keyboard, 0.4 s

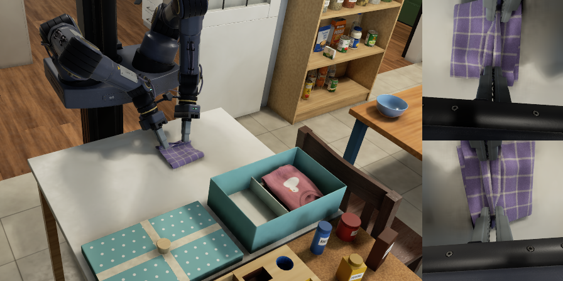R -72 917 1225, 46 83 -31, 48 -53 -70, 8. L -1 918 1273, 2 82 -58, -49 51 71, 2. Base. Camera 945, 6 58 81, 99 -10 0

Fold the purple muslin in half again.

R> a1 w1 i2 j2 z15 L> a1 w2 i2 j1 z16
